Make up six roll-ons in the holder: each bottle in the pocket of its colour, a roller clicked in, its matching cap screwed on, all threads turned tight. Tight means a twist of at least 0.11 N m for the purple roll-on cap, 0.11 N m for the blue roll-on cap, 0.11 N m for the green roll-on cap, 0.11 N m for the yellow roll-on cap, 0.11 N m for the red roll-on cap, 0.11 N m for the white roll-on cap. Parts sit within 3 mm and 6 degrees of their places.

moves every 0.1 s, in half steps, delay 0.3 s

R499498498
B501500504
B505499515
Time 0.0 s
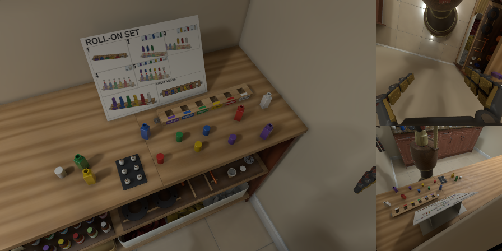C555 R622639293500600499433501574132e555505243

R500496498 B511497530
B516496545
B520496558
B523496568
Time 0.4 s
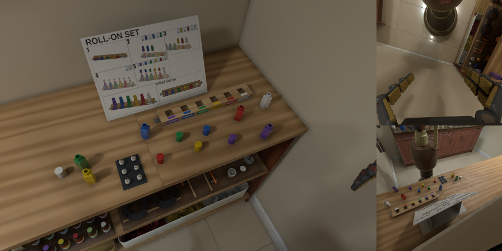C555 R621638296500600499431501572132e555506244

B525495574
B526495576
B526495575
B525496570
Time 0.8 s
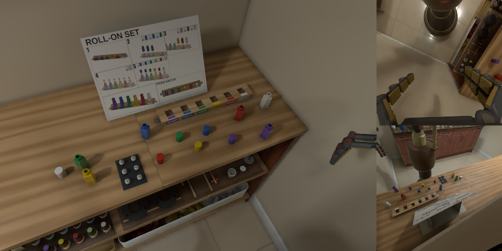C555 R614639317500600499419501559132e557506253

B522496562
B517497551
B512497537
B508498522
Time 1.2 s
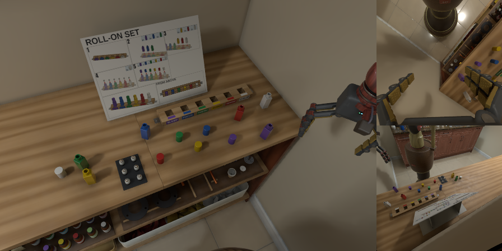C555 R600639339500600499409501541132e557505266

hold
hold
hold
hold
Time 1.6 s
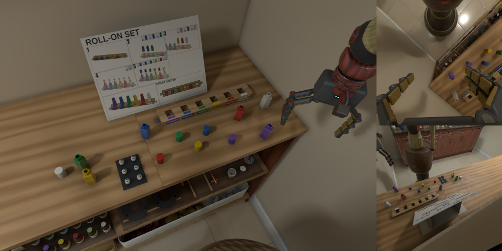C555 R591638348501600499405501532132e556505272

hold
R500492502500498500460
R498488508500492500460
R495502521500480500460
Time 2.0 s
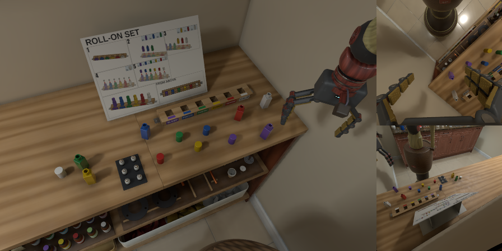C555 R592638348500600499405501533132e556505273

R491526535500466500500
R487552550500450500500
R486564562502438500460
R483572566502432500460
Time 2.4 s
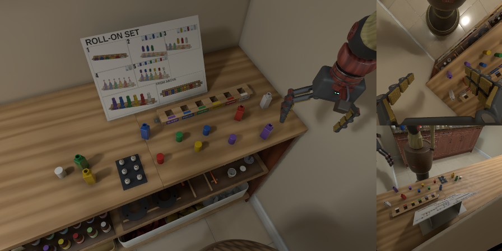C555 R591639352500600498403501523132e557506274

R484572564502430500460
R482574561502430500460
R485572560504432501460
R488566548504440501460
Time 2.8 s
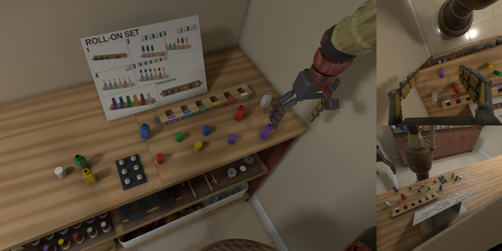C555 R588653365500600498402500479104e560513289

R491554537504450501460
R495538519502466500466
R499524506502482500500
R500510498
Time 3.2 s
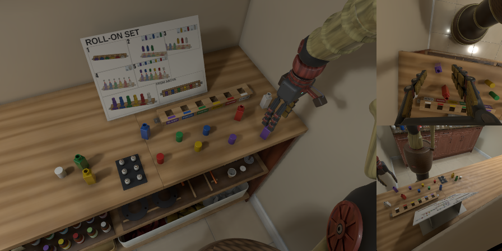C555 R585668377500600498422499438067e562524304

R501502496502498500500
hold
hold
hold
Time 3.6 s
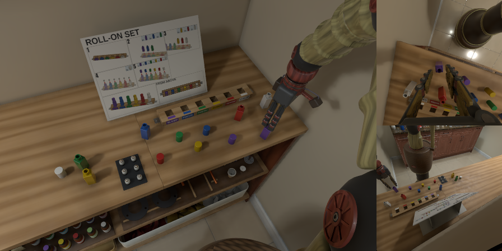C555 R584673379500600499430499429038e562528308

hold
R503494497
hold
R501494496
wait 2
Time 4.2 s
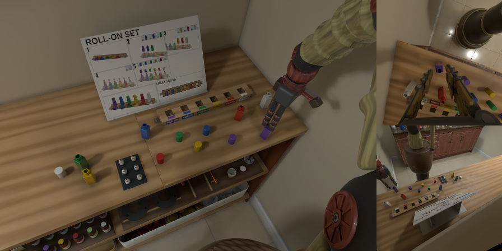C555 R584673379500600499430499428038e562528308

hold
R502510499
R500524498
R500540498
R500546498
R501540496
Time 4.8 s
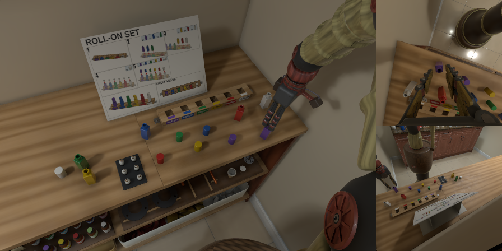C555 R584673379500600499430499428038e563528309

R501528496502500499478
R501514496
R501506496
hold
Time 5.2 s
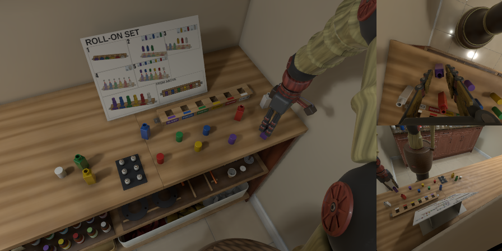C555 R584683379500600498430499428038e564533313

hold
hold
hold
hold
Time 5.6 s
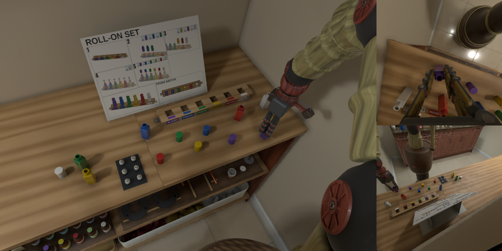C555 R584685379500600500430500428026e564535314

R496486499
R485474500500502500500
R457464507500506500500
R425464512500510502500
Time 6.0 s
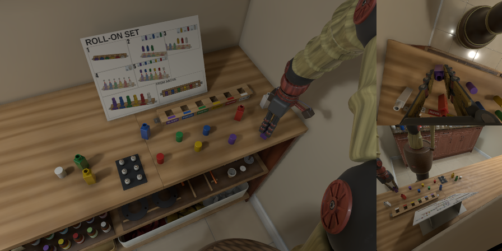C555 R584685379500600499430500428025e564535314

R400468518500512502500
R392474520500512502500
R389478523500514500500
R389480523500514502500
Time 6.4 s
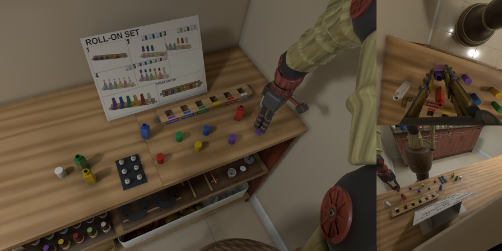C555 R576679381500600499428500431025e559531312

R387482521500514502500
R390484519501512502500
R390486519501512502500
R387486521501514502500
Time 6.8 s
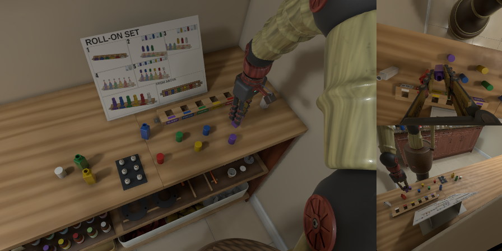C555 R553675386501600499421500438025e547530313

R387488521500514502500
R387490523500514502500
R389492521500512502500
R392494520501512502500
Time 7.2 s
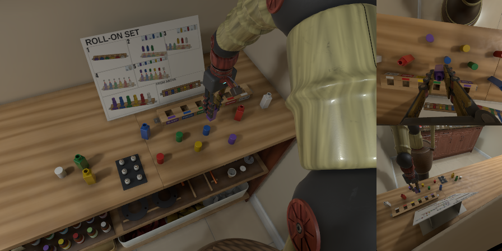C555 R530673390501600499416500446025e535530314

R402500518501512502500
R418508514501510502500
R450516508500506502500
R479518503501504502500
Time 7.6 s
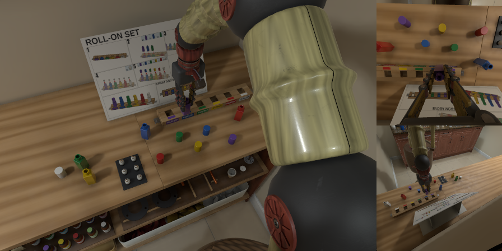C555 R506672395501600499411500454025e524534317

R498510500
hold
hold
hold
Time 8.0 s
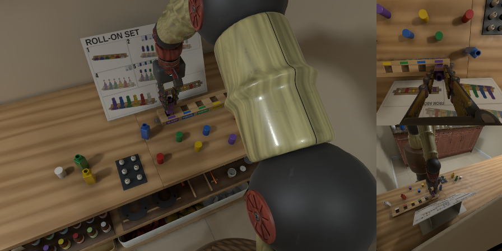C555 R494675398501600498409500459025e518539320

R500502500
R502508500
R502512500
R502514499
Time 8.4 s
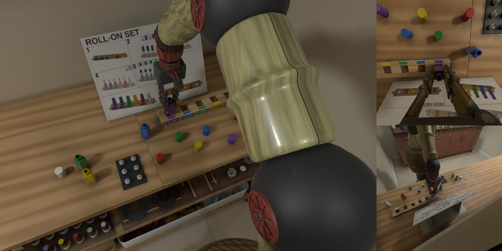C555 R494676398500600499409500460025e518539320

R501516496
R501518496
R501514496
R501510496
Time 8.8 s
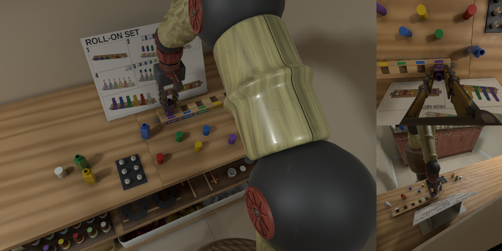C555 R494679399500600499409500459025e517541321

hold
hold
hold
hold
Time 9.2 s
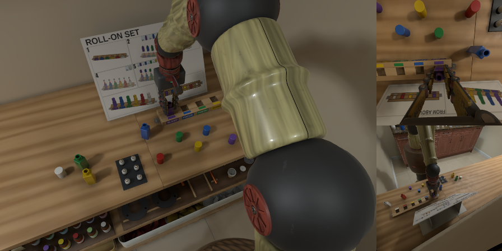C555 R494683398500600499409500459025e517543323

R502498499500500500513
hold
hold
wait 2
R501494496
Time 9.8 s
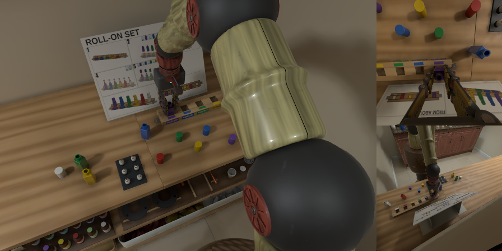C555 R494683398500600499409500459027e517543323

hold
hold
hold
R500486498
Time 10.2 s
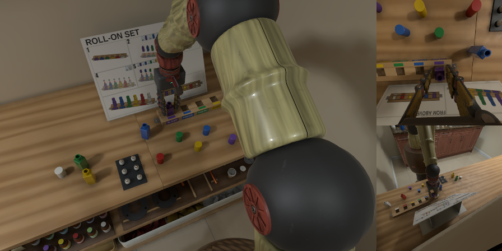C555 R494683398500600499409500459038e517543323

R500470498500502500500
R499446496500508500500
R498432491500516500500
R493420488500526500500
R487424480500532500500
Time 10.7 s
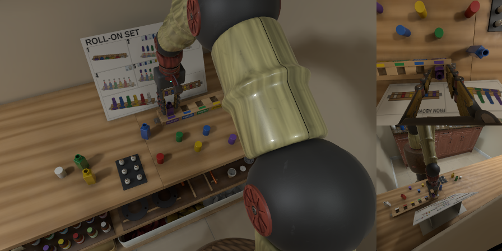C555 R494682399500600499409500460038e517542322

R475440467500534500500
R464464454498534500500
R457486443498534500500
R453504441498536501500
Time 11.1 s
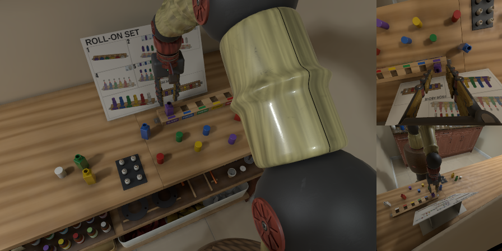C555 R493667396500600500403500475038e518533315

R450512438500536502500
R453516441500536500500
R462526449500534500500
R471536460498530501500
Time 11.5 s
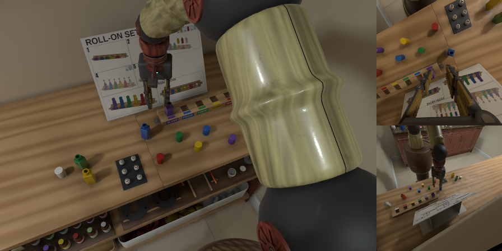C555 R485663388501600500400501497038e515528309

R484534475498520501500
R494524490500512502500
hold
R503500497
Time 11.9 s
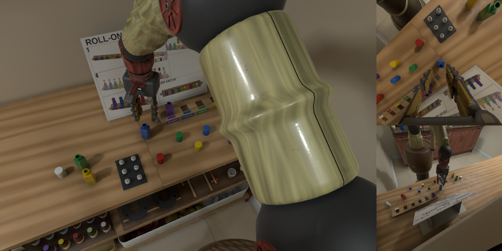C555 R475669376500600499403501525038e510529306

hold
hold
R498510500
R498526500500498500500
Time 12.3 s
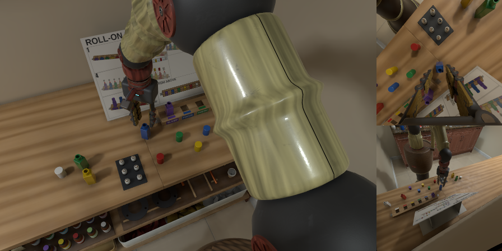C555 R475673375500600499405500530038e509530306

R500542500
R500544498
R503540497
R501528496502500500477
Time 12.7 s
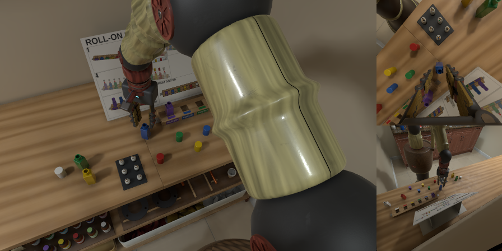C555 R474676375500600499404500529038e508532308

R501514496
R501504496
hold
hold
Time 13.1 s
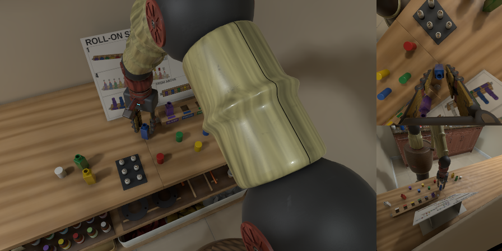C555 R474684375500600499404500529038e506537311

hold
hold
hold
hold
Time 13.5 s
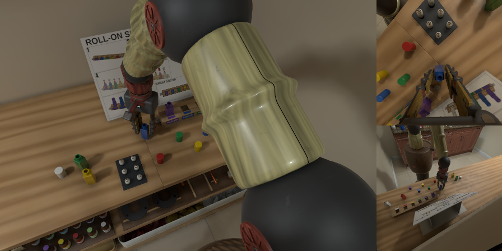C555 R474685375500600499404500529032e506537312

R502482499500498500500
R504466501500494500500
R515440512500486500500
R533424523500476500500
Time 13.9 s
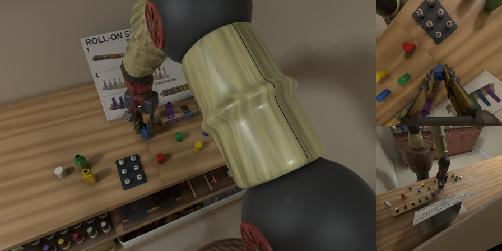C555 R474685375500600499404500529025e506537312

R552418538500470500500
R566426550500468500500
R573436560500466498500
R578446566500466498500
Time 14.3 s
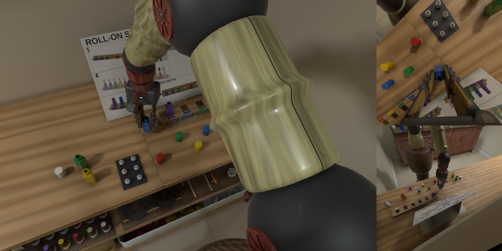C555 R477675378500600499402500519025e510532309

R582460567500466498500
R583478565500466498500
R574510558502468499500
R562542549502470499500
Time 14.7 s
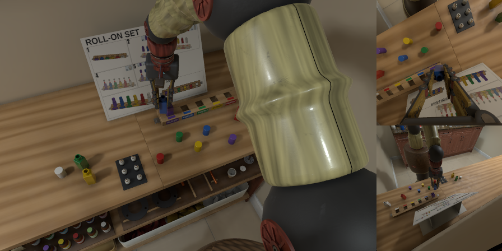C555 R492662390500600499400500495025e518528310

R540566529502472499500
R521570516502476500500
R508554502502484500500
R501532496502490500500
